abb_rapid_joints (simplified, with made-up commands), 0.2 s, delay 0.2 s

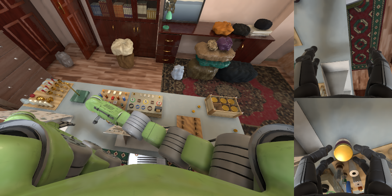R joints -61 41 23 16 30 -97 26, 362 307 78, -1 0 -100, 44 90 0, 54, tips 19 -35 147, 18 35 146, -18 34 147, -18 -35 147. L joints 68 -17 56 78 111 158 27, 221 548 160, 0 0 -100, -96 28 0, 126, tips 18 74 147, 18 -74 147, -18 -74 147, -18 74 147. Torso joints 788. Base. Camera 100 5 824, 52 1 -85, 2 -100 0
T_ROB_R: MoveAbsJ [-60.6,41.4,23.4,16.5,30.0,-97.3,26.3], v10, fine, tool0;
T_ROB_R: g_MoveTo 53.6;
T_ROB_R: Set_thumb [18.7,-34.8,146.8];
T_ROB_R: Set_index [18.4,34.8,146.2];
T_ROB_R: Set_middle [-18.4,34.4,146.6];
T_ROB_R: Set_ring [-18.4,-34.7,146.6];
T_ROB_L: MoveAbsJ [67.9,-16.7,55.6,77.6,111.2,157.8,26.9], v10, fine, tool0;
T_ROB_L: g_MoveTo 126.1;
T_ROB_L: Set_thumb [18.4,74.0,146.6];
T_ROB_L: Set_index [18.4,-74.1,146.5];
T_ROB_L: Set_middle [-18.4,-74.0,146.6];
T_ROB_L: Set_ring [-18.4,74.0,146.6];
Set_torso [787.7];
Set_base [0.0,0.0,0.0];

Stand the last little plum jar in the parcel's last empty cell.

T_ROB_R: g_MoveTo 30.6;
T_ROB_R: Set_thumb [18.7,-21.9,146.8];
T_ROB_R: Set_index [18.4,22.8,146.8];
T_ROB_R: Set_middle [-18.4,21.7,146.6];
T_ROB_R: Set_ring [-18.4,-22.0,146.6];
T_ROB_L: Set_middle [-18.4,-74.1,146.5];
T_ROB_L: Set_ring [-18.4,74.1,146.5];
Set_base [0.0,0.2,0.0];
